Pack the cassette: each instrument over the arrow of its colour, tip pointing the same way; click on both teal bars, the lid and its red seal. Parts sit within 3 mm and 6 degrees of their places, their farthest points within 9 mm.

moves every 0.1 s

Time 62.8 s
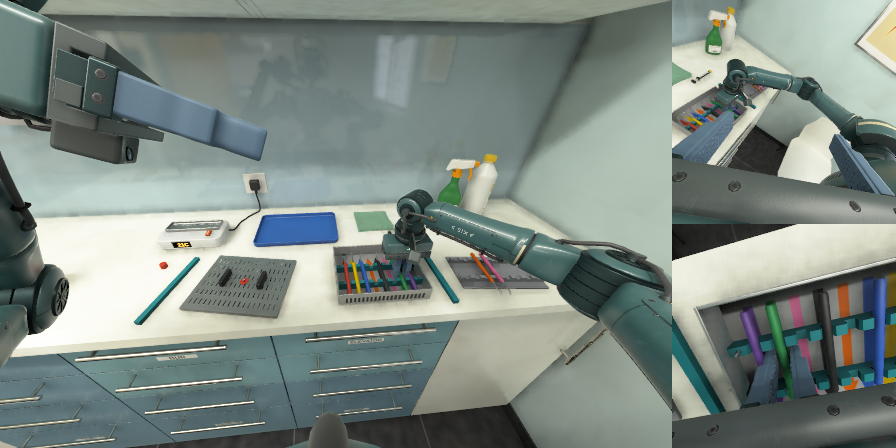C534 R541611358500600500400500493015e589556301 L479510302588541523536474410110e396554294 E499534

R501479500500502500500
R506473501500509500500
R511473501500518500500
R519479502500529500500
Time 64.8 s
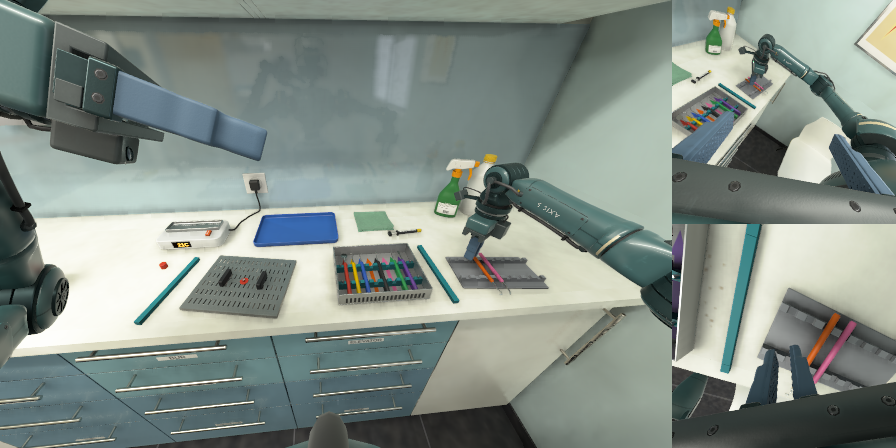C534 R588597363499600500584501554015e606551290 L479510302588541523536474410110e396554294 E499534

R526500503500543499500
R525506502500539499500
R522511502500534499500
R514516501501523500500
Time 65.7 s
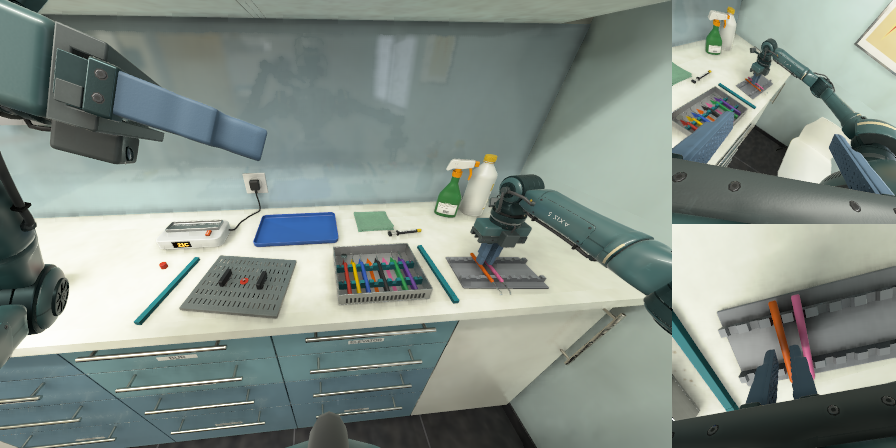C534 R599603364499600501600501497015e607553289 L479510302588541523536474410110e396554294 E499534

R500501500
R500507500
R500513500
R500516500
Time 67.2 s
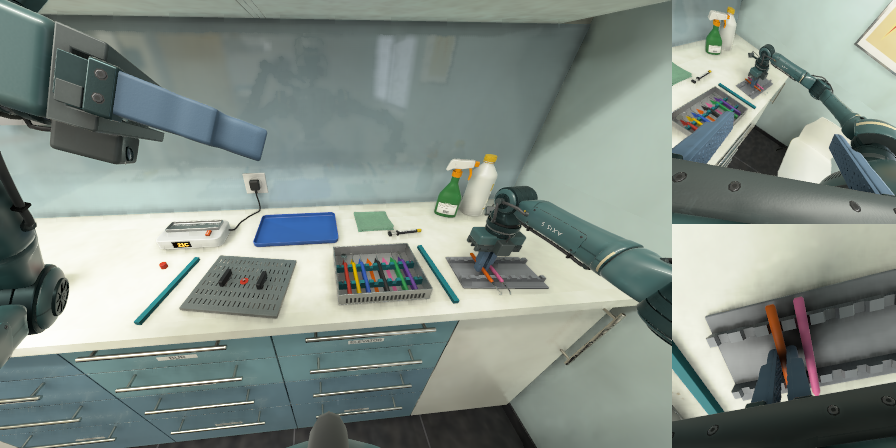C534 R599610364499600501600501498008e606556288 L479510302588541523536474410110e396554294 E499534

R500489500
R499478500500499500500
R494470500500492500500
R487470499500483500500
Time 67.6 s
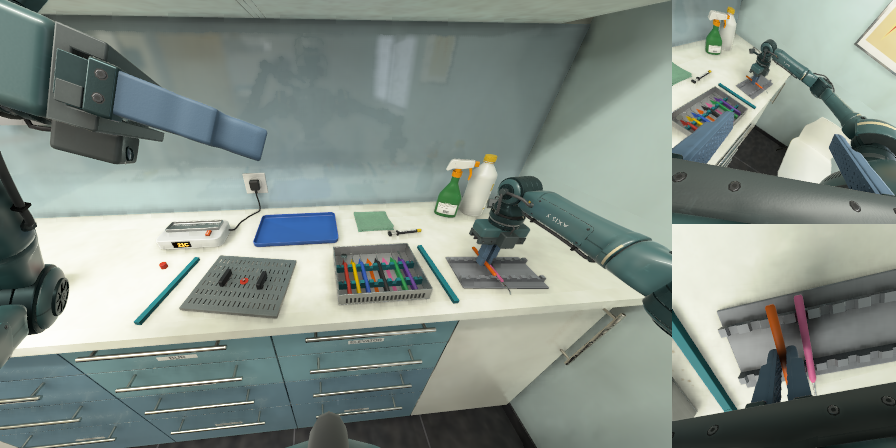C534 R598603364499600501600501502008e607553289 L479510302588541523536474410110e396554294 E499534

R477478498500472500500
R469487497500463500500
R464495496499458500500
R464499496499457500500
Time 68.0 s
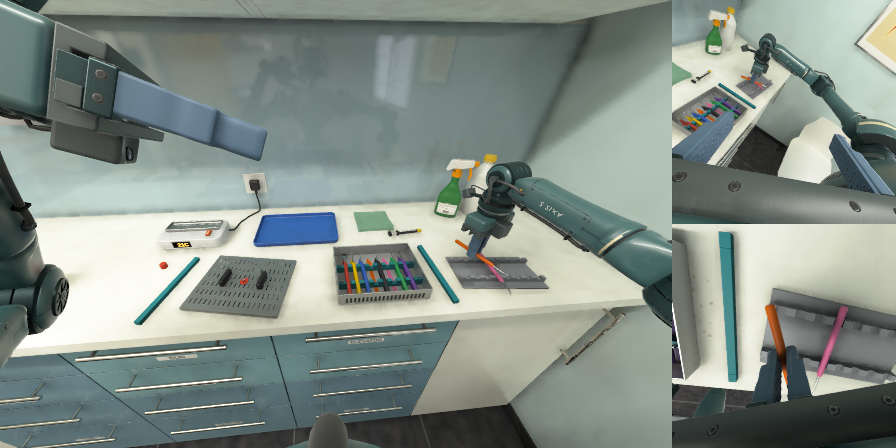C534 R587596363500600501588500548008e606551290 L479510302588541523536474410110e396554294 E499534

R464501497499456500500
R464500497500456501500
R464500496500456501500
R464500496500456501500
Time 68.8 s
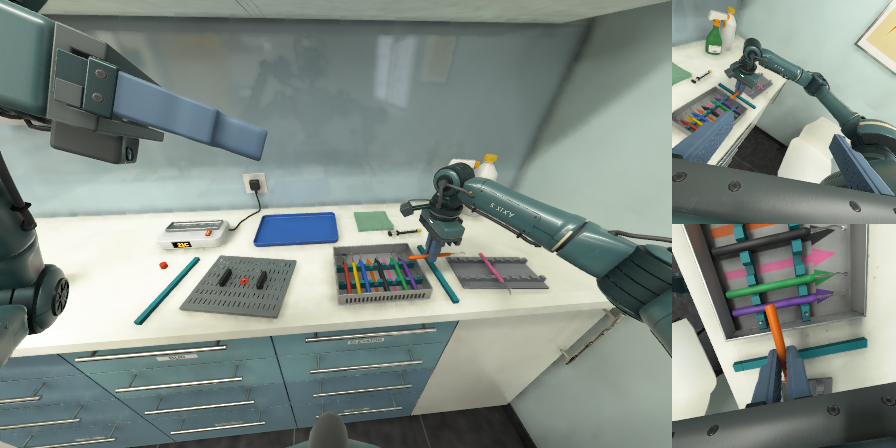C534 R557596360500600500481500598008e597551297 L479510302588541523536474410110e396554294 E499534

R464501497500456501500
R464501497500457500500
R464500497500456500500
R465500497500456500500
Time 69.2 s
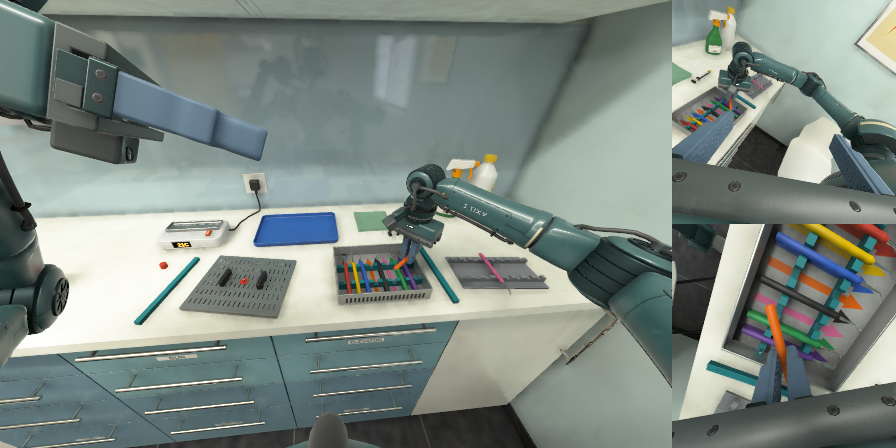C534 R542597359500600500427500568008e590551301 L479510302588541523536474410110e396554294 E499534

R465500496500457500500
R465501496500457500500
R467506497500460501500
R473512498500467501500
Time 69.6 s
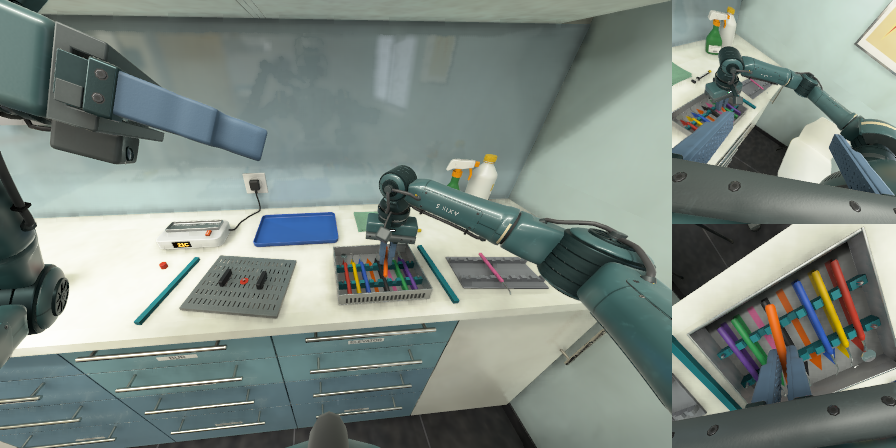C534 R527598357500600500401500514008e582551305 L479510302588541523536474410110e396554294 E499534

R483518498500479500500
R492519499500489500500
R497513499
hold
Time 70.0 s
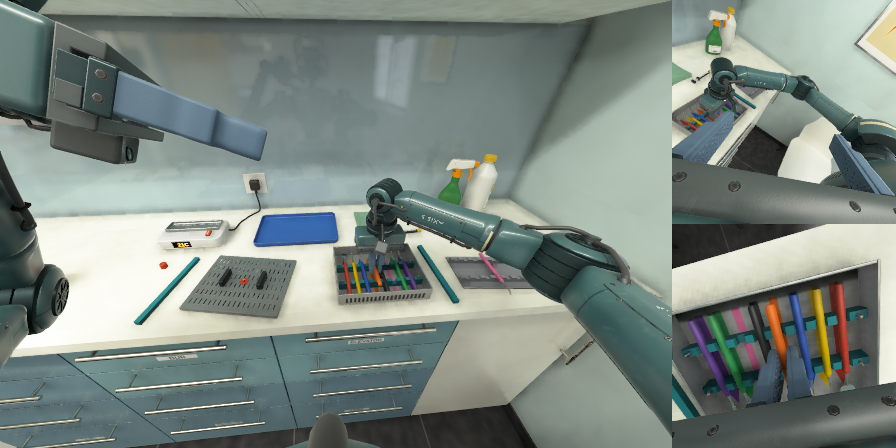C534 R523604357500600500400500493008e578553306 L479510302588541523536474410110e396554294 E499534

R500500500
hold
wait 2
R500506500
R500513500
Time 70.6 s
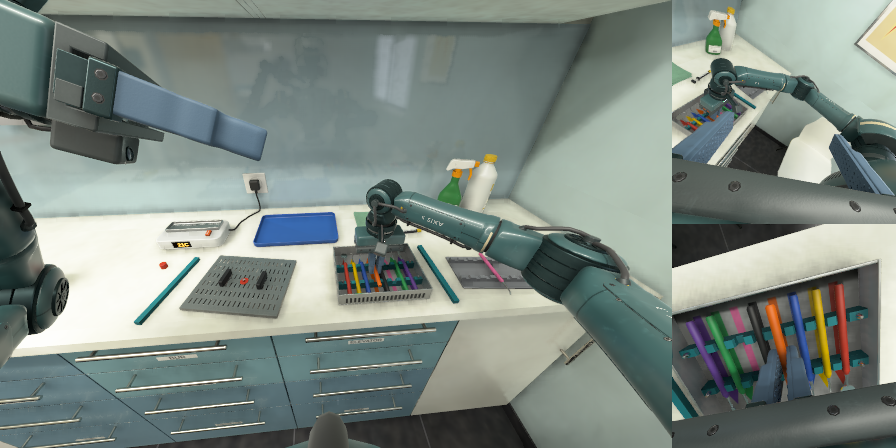C534 R523605357499600500400499493008e578554306 L479510302588541523536474410110e396554294 E499534

R500517500
R500515500
R500509499
hold
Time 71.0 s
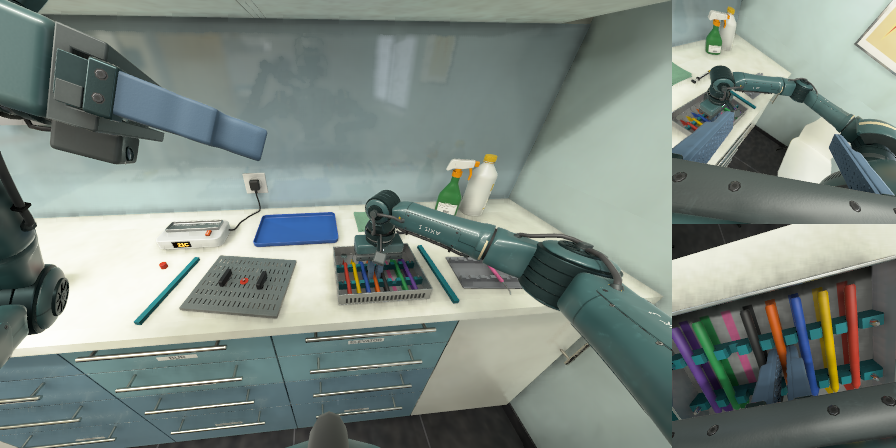C534 R523611357500600500400500493008e578556306 L479510302588541523536474410110e396554294 E499534

R500501500
hold
R500501500500499500510
R500501500500499500507
R500500500500500500500
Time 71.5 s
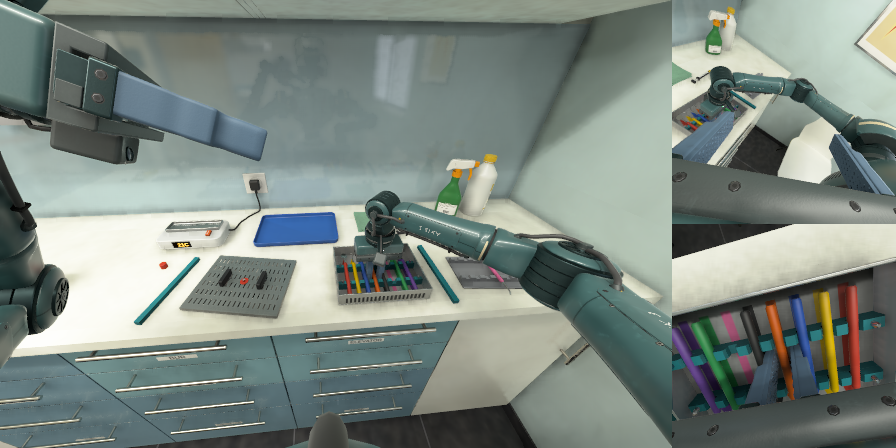C534 R523611357500600500400500492015e578556306 L479510302588541523536474410110e396554294 E499534

hold
hold
hold
R500498500
R500489500
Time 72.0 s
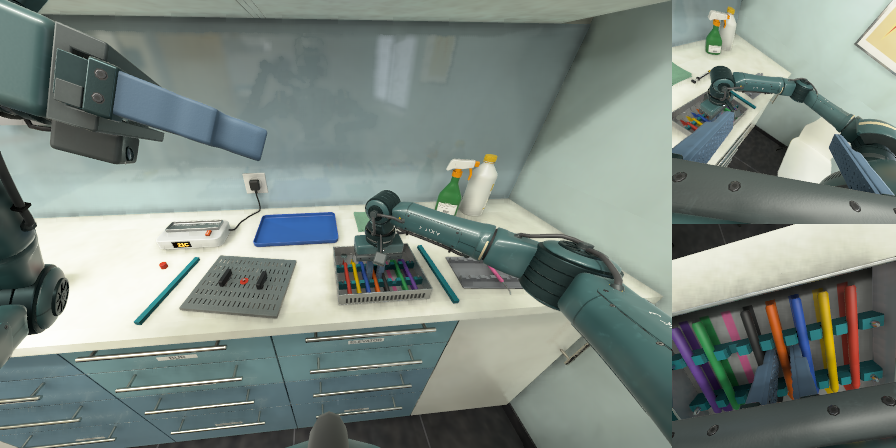C534 R523610356500600500400500493015e578556306 L479510302588541523536474410110e396554294 E499534

R501479501500501500500
R507472501500508500500
R515472501500517500500
R526479502500528500500
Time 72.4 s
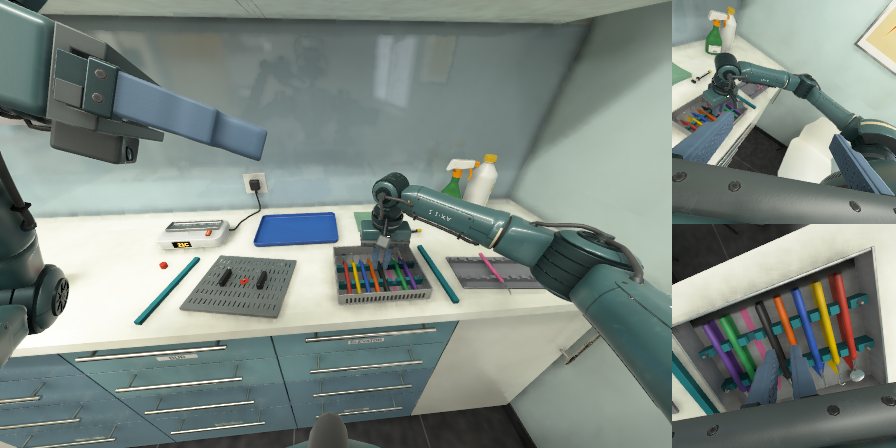C534 R527599357499600501400499509015e581552306 L479510302588541523536474410110e396554294 E499534

R534489503500537500500
R539496504499543500500
R539499504499544500500
R539500504500544499500
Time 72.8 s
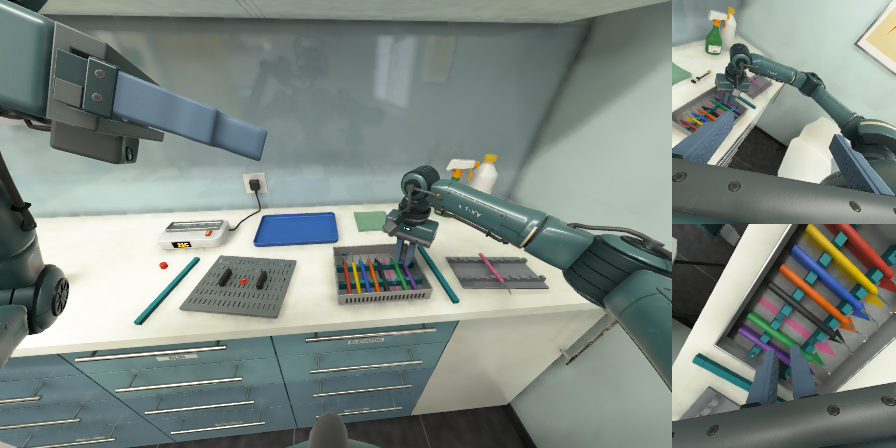C534 R542598358499600500423499564015e590551302 L479510302588541523536474410110e396554294 E499534

R538500503500543499500
R539499503500544500500
R539499503500544500500
R539500504500544499500
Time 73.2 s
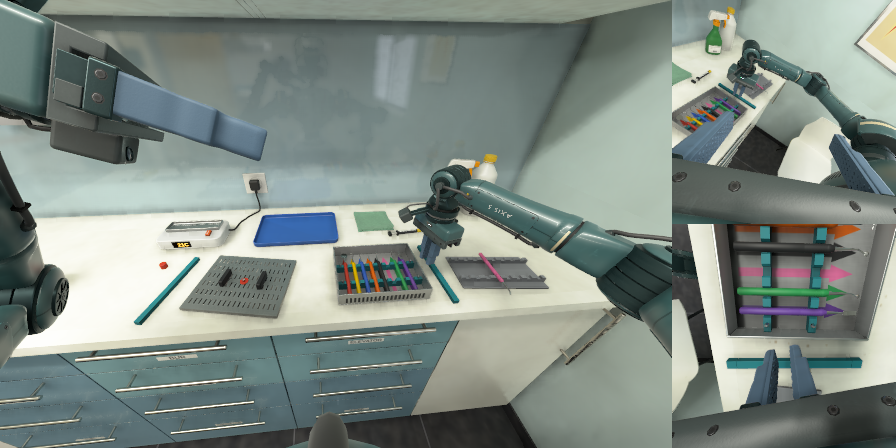C534 R559597360499600500476500597015e598551297 L479510302588541523536474410110e396554294 E499534

R538499504500544499500
R538499504500543500500
R539499503500544500500
R539500503500544500500
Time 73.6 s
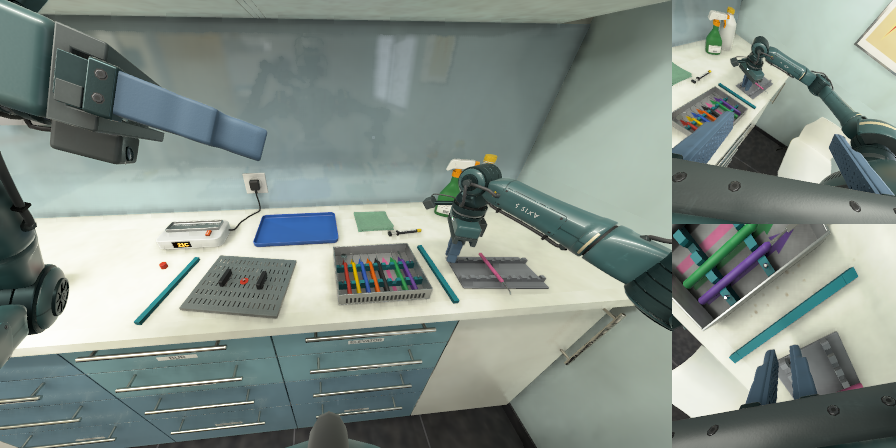C534 R575597361499600500538500593015e603551293 L479510302588541523536474410110e396554294 E499534

R539500504500544500500
R538500504500543500500
R539499504500544499500
R539499504500544499500
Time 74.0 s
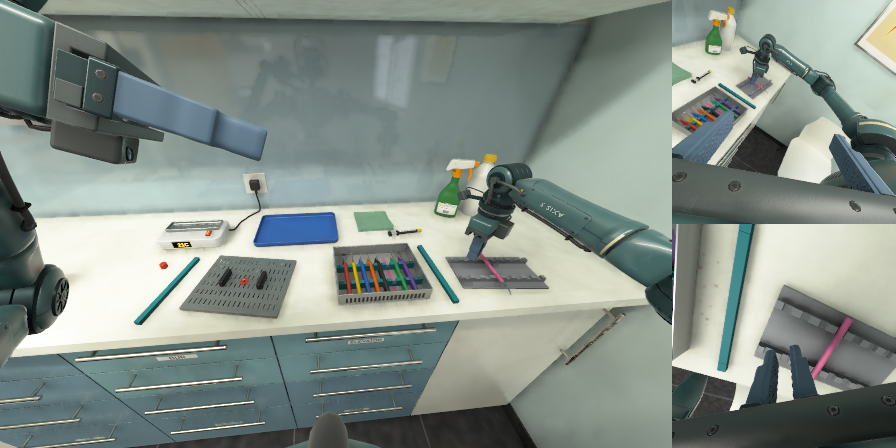C534 R591597363499600500585500552015e607550290 L479510302588541523536474410110e396554294 E499534

R538500504501543499500
R534504503501539500500
R529510502500533500500
R519516502500521499500
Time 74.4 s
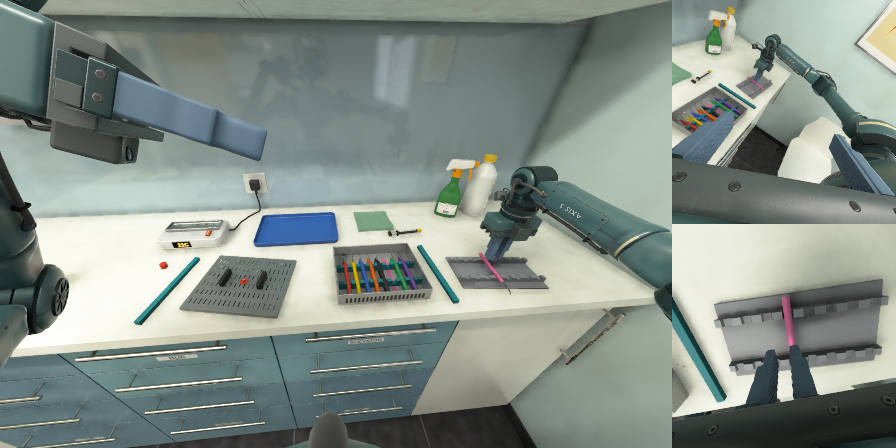C534 R604599364499600501600501503015e608550288 L479510302588541523536474410110e396554294 E499534

R509518501500510499500
R503512500
hold
hold
R499507500500500500500
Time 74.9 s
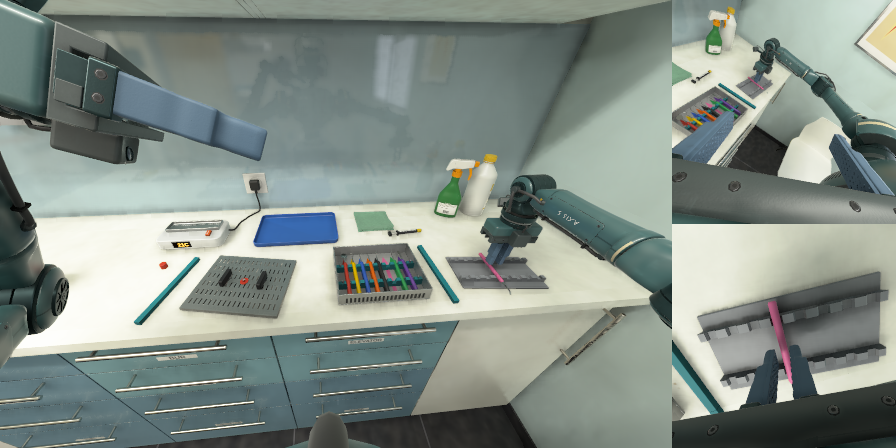C534 R606603364500600501600500498015e608552288 L479510302588541523536474410110e396554294 E499534

R499514500
R499518500
R500515500
R500509500
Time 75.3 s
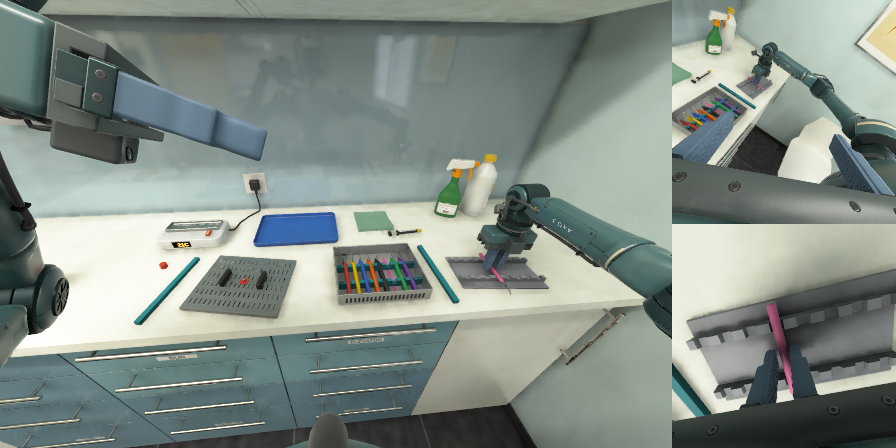C534 R605609364500600501600500498015e607554288 L479510302588541523536474410110e396554294 E499534

hold
hold
hold
R500500500500500500485
hold
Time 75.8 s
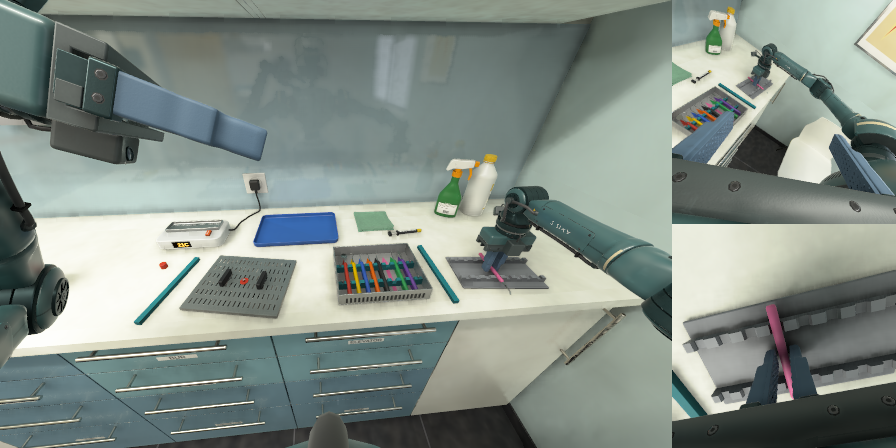C534 R605610364500600501600500498011e607555288 L479510302588541523536474410110e396554294 E499534

hold
hold
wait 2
R500494500
R500484500
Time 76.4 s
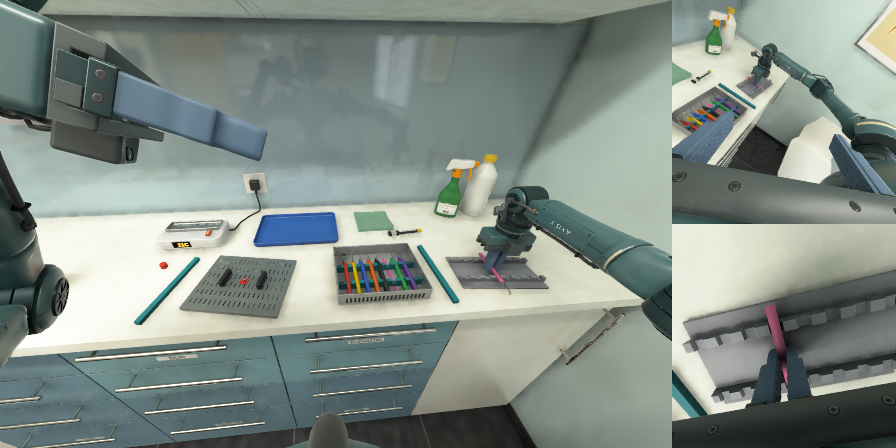C534 R605610364500600501600500498008e607555288 L479510302588541523536474410110e396554294 E499534

R497474500500496500500
R491469500500488500500
R482473499500477500500
R474482498500467500500
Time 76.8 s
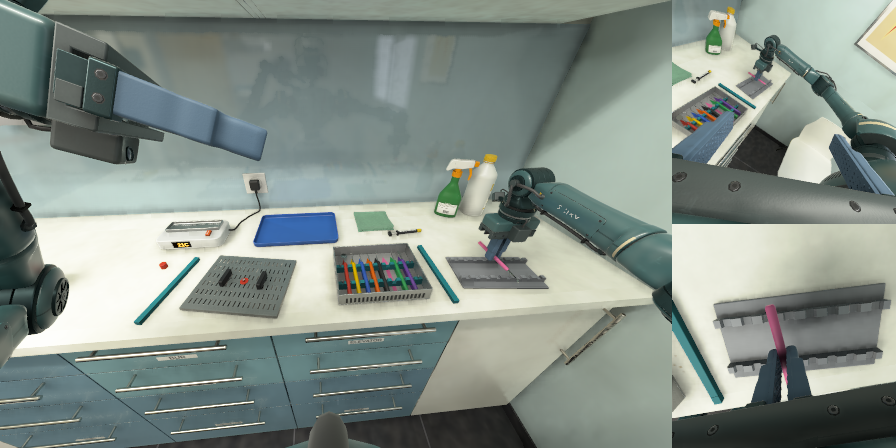C534 R602598364500600501599500515008e608550289 L479510302588541523536474410110e396554294 E499534

R470492496499460500500
R468497497499457500500
R467500497499457501500
R466501497500456501500
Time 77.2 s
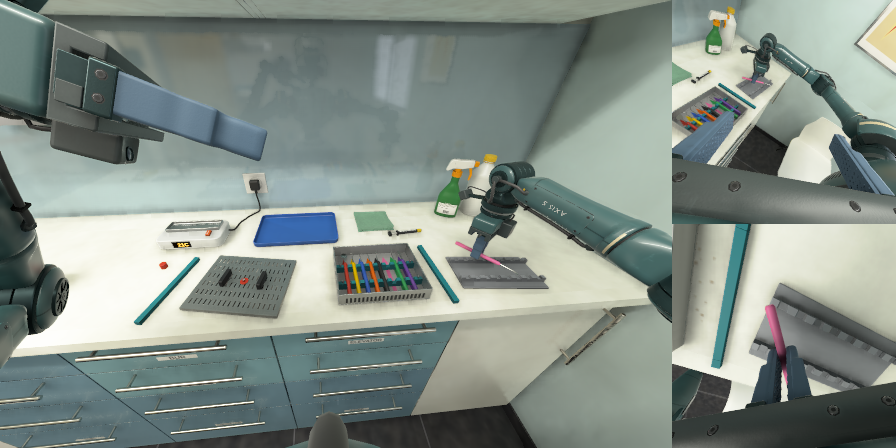C534 R589596362500600500574500568008e606550290 L479510302588541523536474410110e396554294 E499534

R467501496500456501500
R467501496500456500500
R467500497500457500500
R467500497500457500500
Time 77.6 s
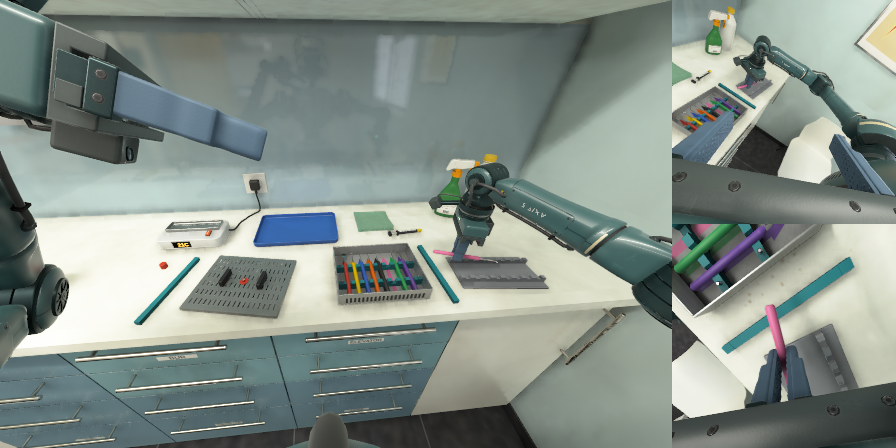C534 R575597361500600501520499598008e604551292 L479510302588541523536474410110e396554294 E499534

R467500497499456501500
R467500497499456501500
R467500497500457501500
R467501497501457500500
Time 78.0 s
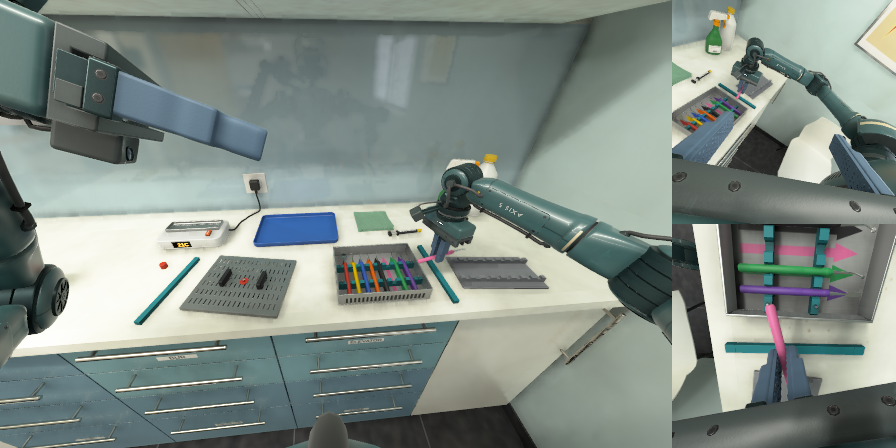C534 R561597360499600500459500591008e599551296 L479510302588541523536474410110e396554294 E499534

R466500497500456500500
R467500497500456500500
R467500497500456501500
R468501497500457501500
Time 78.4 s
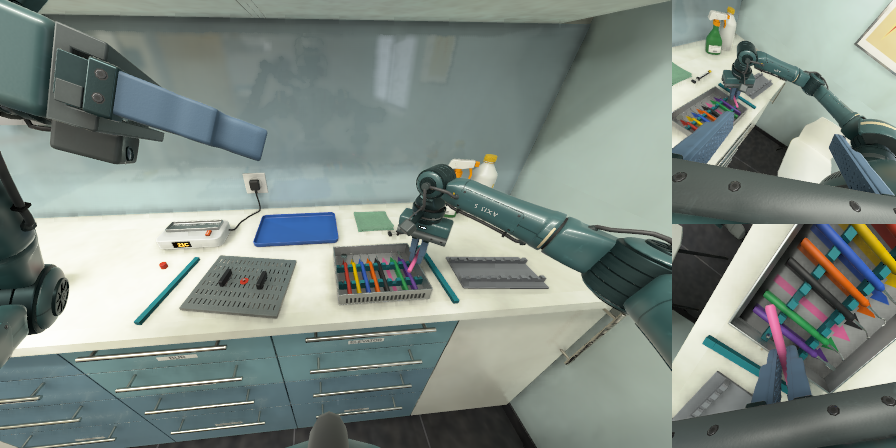C534 R547597359500600500413499549008e593550300 L479510302588541523536474410110e396554294 E499534

R469504497500459500500
R472510497500462500500
R479515498500472500500
R488518499500484501500
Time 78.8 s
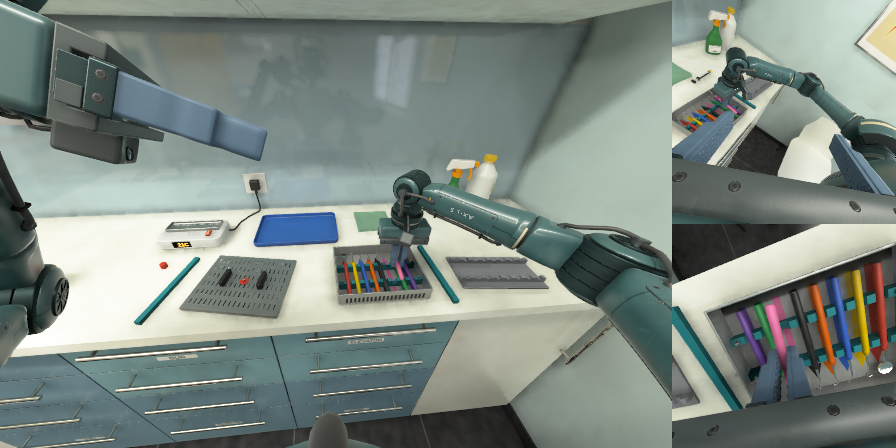C534 R536600358500600500400500499008e587551303 L479510302588541523536474410110e396554294 E499534

R495516499
R499509500500498500500
hold
hold
